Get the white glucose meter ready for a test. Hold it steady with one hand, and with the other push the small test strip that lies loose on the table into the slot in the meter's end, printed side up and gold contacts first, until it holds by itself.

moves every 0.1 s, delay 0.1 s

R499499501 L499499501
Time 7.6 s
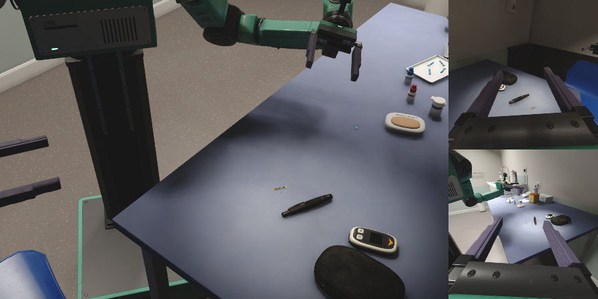C541 R434614379589507545543514411080e358620422 L551615444479507402404479519080e497628523

R499501501 L498501499501500500500
R498503501500501502496 L497505497502500500496
R498506501500503504500 L495510495504499499500
R497509501501505505491 L492515492507499499495
R495512502501506507500 L489521488509499499500
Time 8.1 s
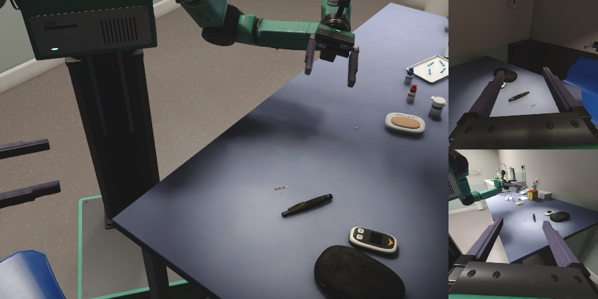C541 R434617379591511541539517409071e355621424 L549619442480514403404478517072e495628524

R494516502501507510493 L486527484512498499495
R493520502502508512500 L485531482514497499500
R492522502502510513494 L485533481516498499496
R491523502501510513500 L486532483517498499500
R491524502501510513494 L487529485517497498500
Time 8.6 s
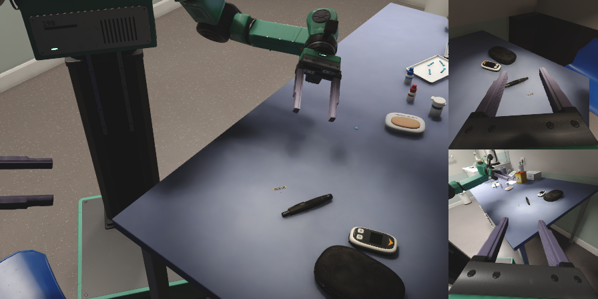C541 R430628380591531526519525405058e346620432 L542637431484540410403476507063e494626527

R491524502502511514500 L489525488517497498500
R491524502502511514493 L491521491517498499495
R491524503502510514500 L492518493517498499500
R491524503502510514494 L493516494517497498500
R490524503502510514500 L494515496517497498500
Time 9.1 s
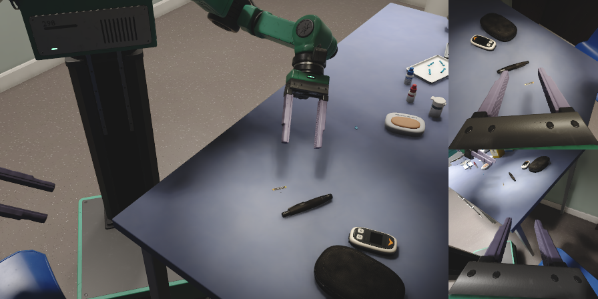C541 R425642380584554510492530405039e337616439 L537649426490567427402479494058e504619529

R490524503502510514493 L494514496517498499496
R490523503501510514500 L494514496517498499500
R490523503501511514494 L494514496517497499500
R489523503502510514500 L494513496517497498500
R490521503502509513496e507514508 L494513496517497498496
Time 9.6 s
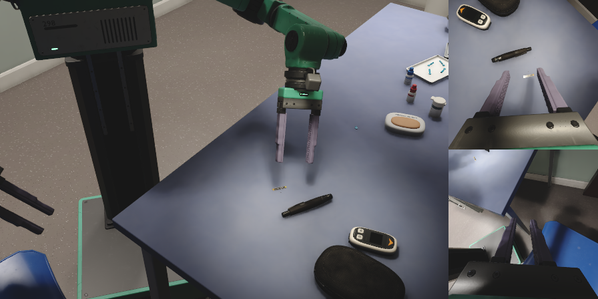C541 R419656382567574497466528410026e333612442 L534657423495587452402485484054e520611521

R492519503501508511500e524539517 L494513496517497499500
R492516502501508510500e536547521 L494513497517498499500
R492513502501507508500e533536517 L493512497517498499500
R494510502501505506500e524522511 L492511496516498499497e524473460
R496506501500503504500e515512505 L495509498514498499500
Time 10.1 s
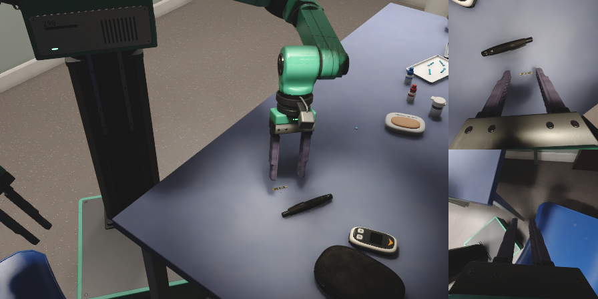C541 R416664382553584491450523417022e347630450 L530665420498598483403494476047e536599502

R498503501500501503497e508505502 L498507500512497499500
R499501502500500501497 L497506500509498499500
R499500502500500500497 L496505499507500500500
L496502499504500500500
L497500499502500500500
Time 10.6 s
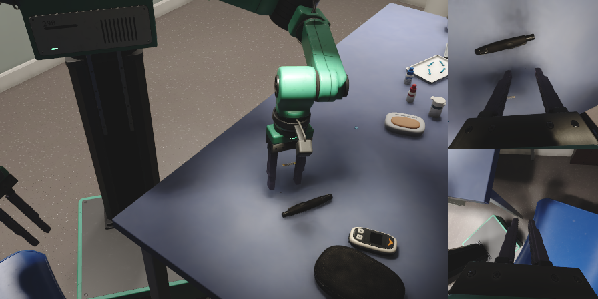C541 R415665383551586490448521417019e349632451 L529668419500600499404500472047e536603492

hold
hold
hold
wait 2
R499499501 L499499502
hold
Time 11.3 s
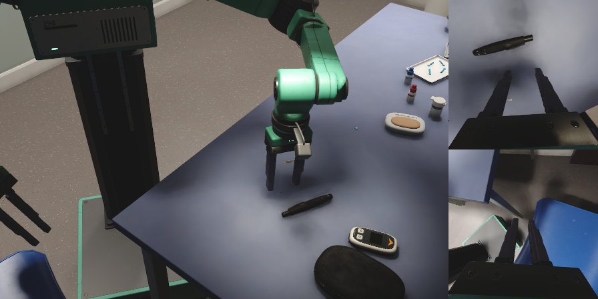C541 R415665383551586490448521417019e349632451 L529668419500600500404500472047e536603491

hold
L500499501
L502499506
L503499511
L504499516
L506499519
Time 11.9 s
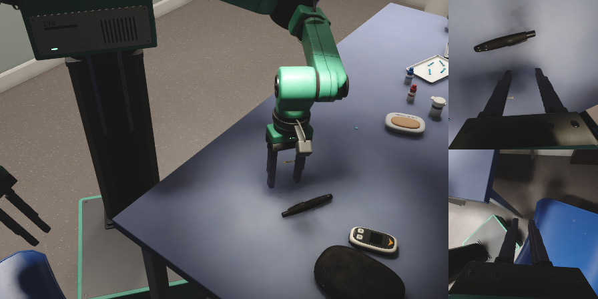C541 R415665383551586490448521417019e349632451 L530668422500600500404500472047e537598495

L506499520500501500500e506469512
L504499518e502481512
L504499517500501500500e497500516
L506500519
L507499520
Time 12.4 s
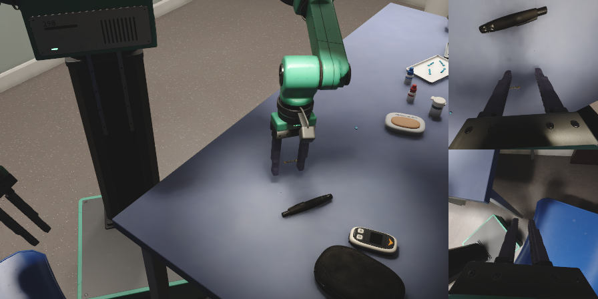C541 R415665383551586490448522417019e349632451 L533668432500600500403500474047e537594504

L507499520501501500500
L506499520
L505499516
L503500509
L500500504500500499500
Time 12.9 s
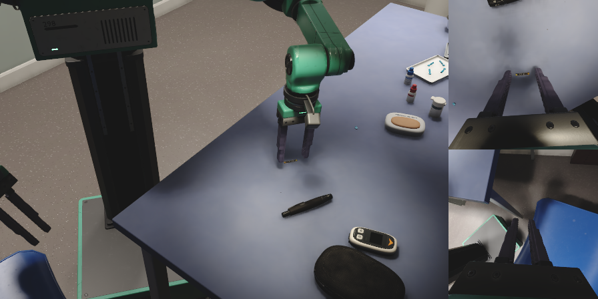C541 R415665383551586490448521417019e349632451 L537668442499600500403499475047e532600513

hold
hold
L500499501500500500493
L500501500
L500504499500500500484
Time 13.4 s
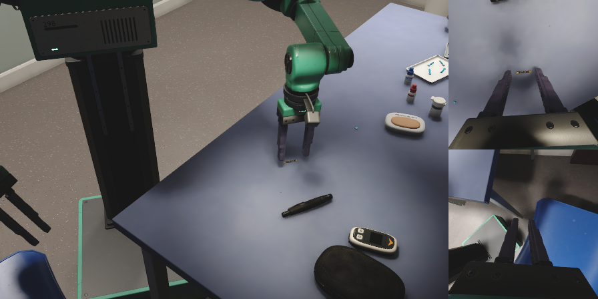C541 R415665383551586490448521417019e349632451 L537668442500600500403500475040e531600513

L500506498
L500508498500499500490
L500508498
L500507498
L500506499
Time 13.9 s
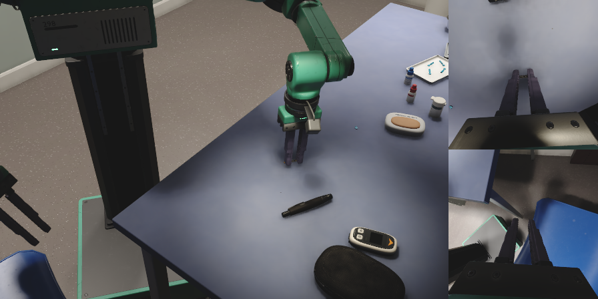C541 R415665383551586490448521417019e349632451 L537672441500600500403500474016e533599511

L499505500
L499503501
L499503501
R500499500
hold
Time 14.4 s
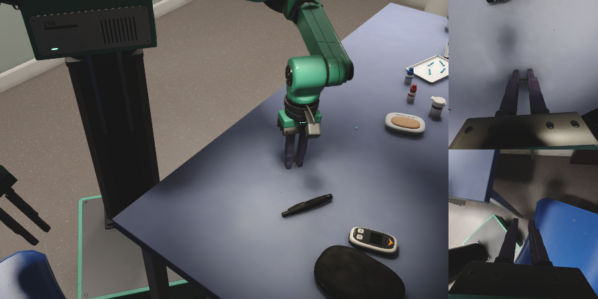C541 R415665383551586490448521417019e349632451 L537674440500600500403500474015e533599511

hold
L498502504500499500500
L498501507500496500500
L497501511501490500500
L497501513501484500500
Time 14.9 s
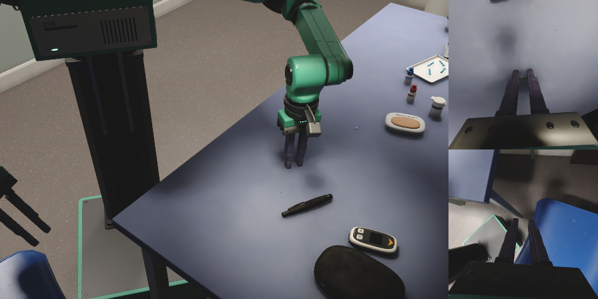C541 R415665382551586490448522417019e349632451 L537674442500600499406500467015e531601513

R499499502 L497501513501482500500
L497501510500481500500
L496501509500481500500
L496501509501481500500
L496501509501481500500
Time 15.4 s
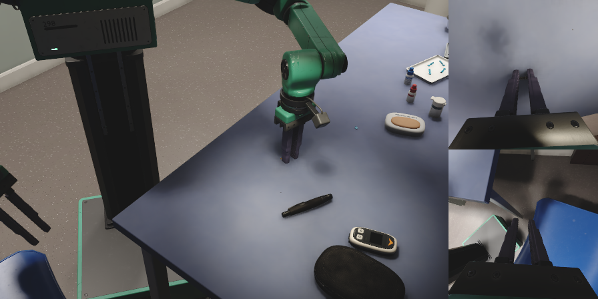C541 R415665383551586490448521417019e349632451 L536674447500600500423500436016e527604518

L495501509500481500500
L494501509500481500500
L494501508501481500500
L493501507501481500500
L493501507500481500500
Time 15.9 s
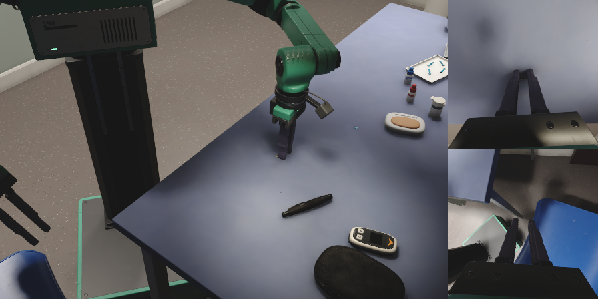C541 R415665383551586490448521417019e349632451 L533674450500600500451500413016e523607521

L493501507500481500500
L492501507500481500500
L491501506500481500500
L491501505501480501500
L491501504500480501500
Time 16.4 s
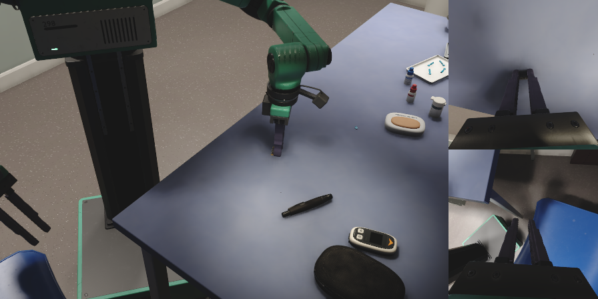C541 R415665383551586490448521417019e349632451 L529674453500600500481500402016e519610524

L491501503500481500500
L490501503500481500500
L489501502500481500500
L488501501500481500500
L487501500500481501500
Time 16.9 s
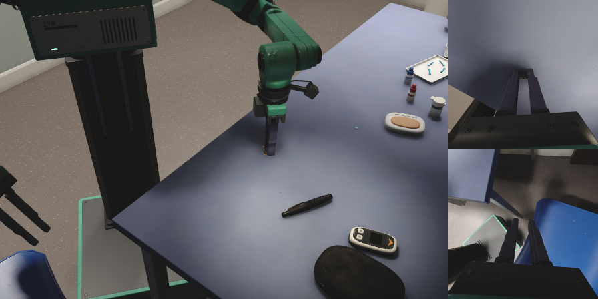C541 R415665383551586490448521417019e349632451 L523674454500600500521500402016e514615525

L486501499500482500500
L484501497500483500500
L482501495500484500500
L479501492500485500500e499508492
L476501487500485500500e508503487
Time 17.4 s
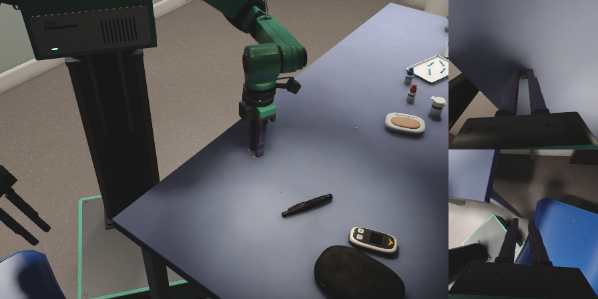C541 R415665383551586490448521417019e349632451 L514674451500600500550500414015e511619523

L473501483500486500500e516500482
L470501480500487500500e519501474
L468501476500489501500e517506467
L465501472499493501500e508514462
L464501469e496522460
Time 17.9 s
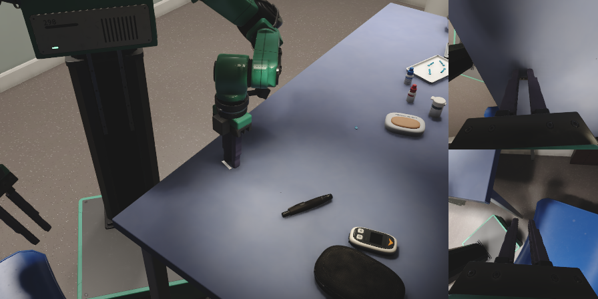C541 R415664383551586490448521417019e349632451 L499674439500600500568500426016e519622507

L465501469500505501500e495519457
L465501470501511500500e500510453
L468501474500513500500e499504458
L470501478499515501500e497503464
L470501481499516502500e496502468
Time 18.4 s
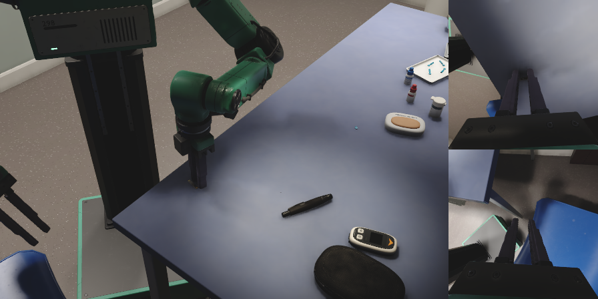C541 R415665383551586490448521417019e349632451 L483674425500600500556500417016e518627488

L474501484500517501500e496499472
L475501487500518501500e497497476
L480501491500517500500e499495479
L482501494499516501500e501494482
L485501496500515501500e501494485
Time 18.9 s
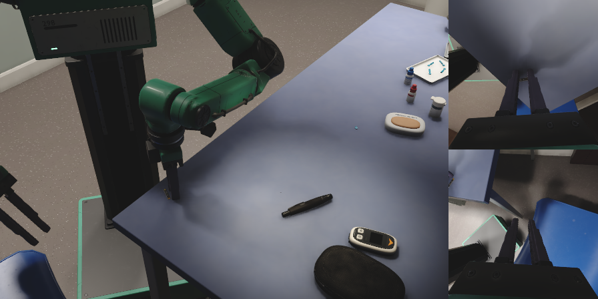C541 R415665383551586490448521417019e349632451 L471674418501600500527500404016e517626473

L488501497500511501500e501495489
L493501499500506501500e501496494
L497501500500503501500e501498498
L501501501500501500500
hold
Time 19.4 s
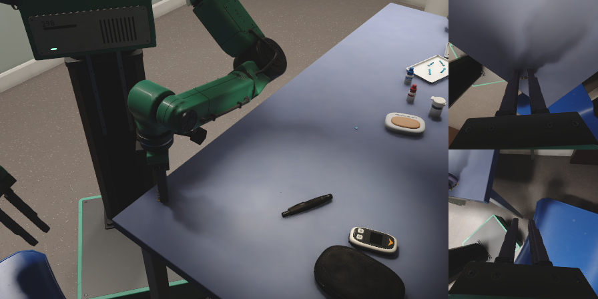C541 R415665383551586490448521417019e349632451 L467674417500600500513500401016e518624467

L501501501
L501501501500499500500
L497501503500495500500
L493501504500490500500
L489501503500486500500
L488501500500483500500
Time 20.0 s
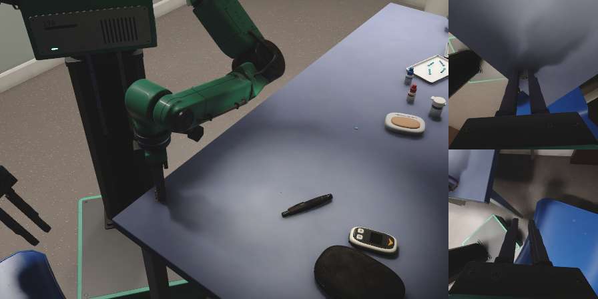C541 R415665383551586490448521417019e349632451 L465674418500600500523500403016e517625467

L487501498500482500500
L488501497500482500500
L488501496500482500500
L489501496500482500500
L488501495500483500500
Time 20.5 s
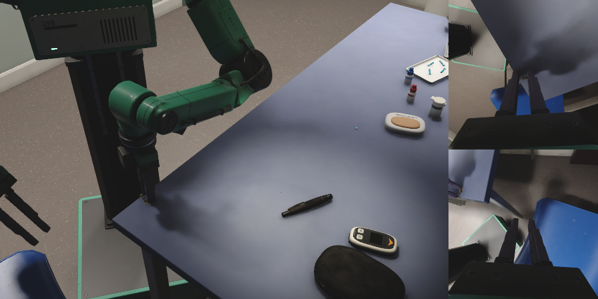C541 R415665383551586490448521417019e349632451 L457674416500600500556500417016e508629464

L489501494500483500500
L489501493499482501500e482510500
L491501493500483500500e475515506
L493501495500489500500e477512506
L495501496500494500500e486506503
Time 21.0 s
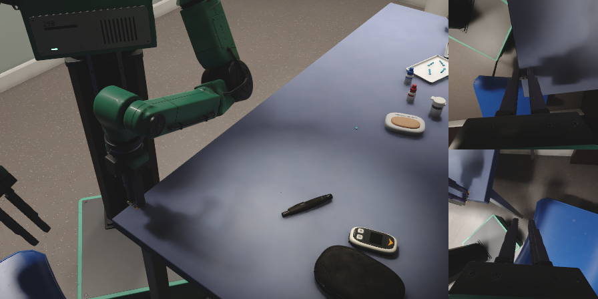C541 R415665383551586490448521417019e349632451 L452674412500600501577500436016e498635464

hold
hold
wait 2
L502500501
L503498501500501500500
L505493501500503500500
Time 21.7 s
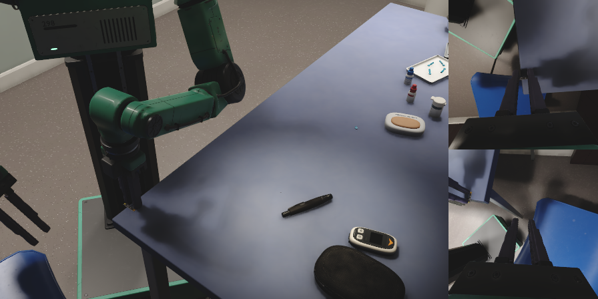C541 R415665383551586490448521417019e349632451 L451674411500600500579500438015e496635464

L507487500500504500503
L511480497500507500503e514490489
L515475494500510500500e523482483
L522476493501512499500e526477483
L529479492501514498506e527476486
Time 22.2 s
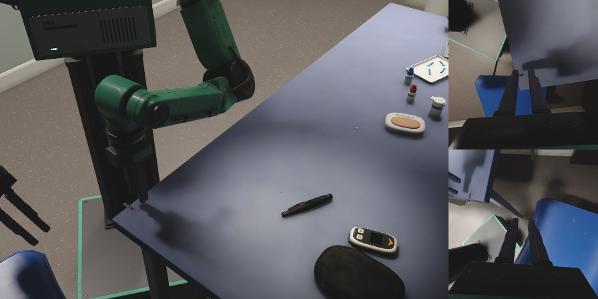C541 R415665383551585490448521417019e349632451 L457664409501600500569500428019e505628458

L536485492502514497500e531472490
L542490491503514496505e533467493
L546493491503514495500e532467499
L548495491502514495504e526472504
R502500503e505503501 L549496492502513495500e522475506
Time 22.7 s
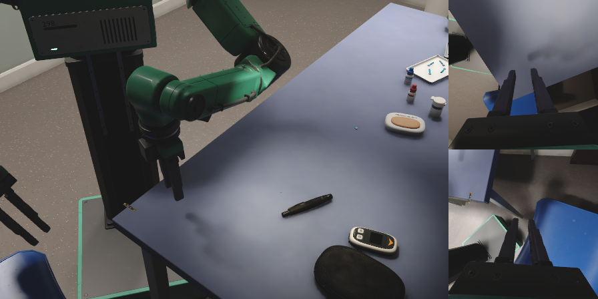C541 R415665383551586490448521417019e349632451 L480658404508600503547499412034e522612456

R505500506499501501500e510507504 L549497492503513494504e518478506
R509500509e515511508 L549497491502514494500
R512501512498501502500e520512512 L549497491502514494504
R516503516497501503500e524514517 L549497491502514494500
R519503520497502503500e527513521 L549499491501514494504
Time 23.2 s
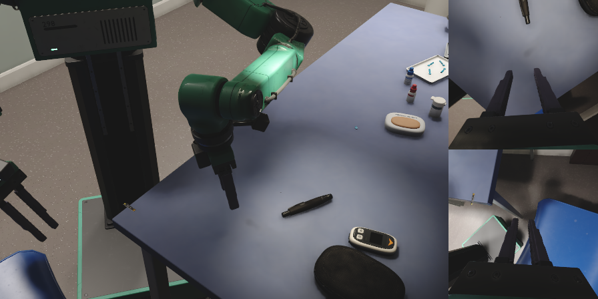C541 R419665387549586488447518417019e357637458 L507657399520598505523500403042e530602460

R522503523497502503500e529512525 L549500490500514494500
R524503524496502503497e530509527 L548502490499514493505
R525504524496503503500e529506528 L548502490499514493500
R525504524496503503500e527502528 L548502489499514494504
R524504524496503503500e525499528 L548502489499514494500
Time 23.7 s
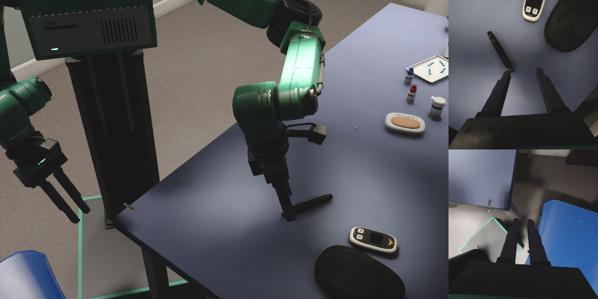C541 R431667398544588480443510419016e370641470 L532657394530595499499499400051e533599464

R522503523496502503500e524497527 L547503490498514493503
R519503520497502503500e521495524 L544503490498514493500
R516502516497502502500e517494521 L541502490499513494500
R512502512498501501500e513495516 L533501492499510495500
R508501509498501501500e510496512 L523501494499507496500
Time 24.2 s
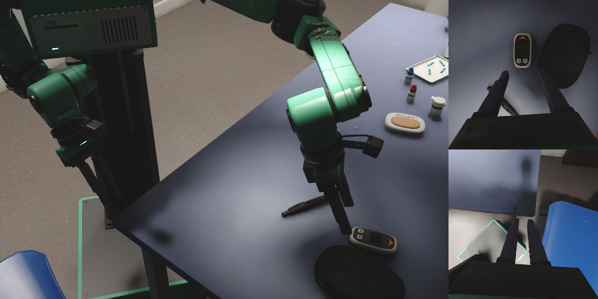C541 R443669410538588473439502421016e382639484 L558659388539592489474500404058e535596467

R504500506e508496509 L513500496499505498500
R501500503e507497506 L505499498499503499503
Re505498503 L501499500
hold
L499499500
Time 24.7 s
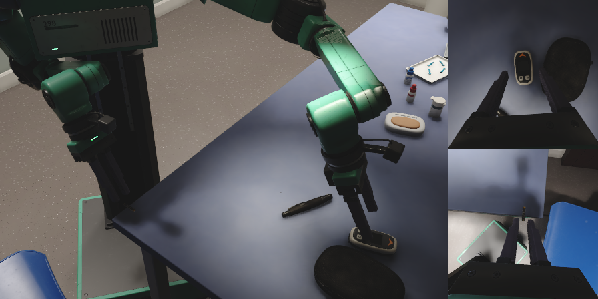C541 R446670412537588471438500422016e386637489 L565660387541590485466500406061e535596467

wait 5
L498498501
hold
hold
L499499500
hold
L499499500500500500497
